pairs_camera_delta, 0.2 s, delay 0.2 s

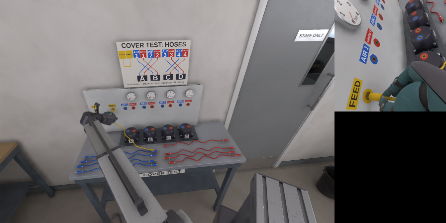R -409 17 1074, -29 -25 92, 87 34 36, 10, tips 21 42 121, 21 60 122, 4 74 123, -11 72 119, -28 73 108. Base. Head -64 35. Camera 1696, 0 -82 -58

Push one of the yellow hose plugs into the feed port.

position x=+2 y=-5 z=+2 rotation rx=+0.1 ry=+0.0 rz=-0.1 grip=-10 thumb thumb_x=+1 thumb_y=+3 thumb_z=-1 index index_x=+0 index_y=-13 index_z=-4 middle middle_x=+0 middle_y=-1 middle_z=+0 ring ring_x=-2 ring_y=+2 ring_z=+0 little little_x=+0 little_y=+3 little_z=+0 | base forward=+0 left=+0 turn_left=+0.0
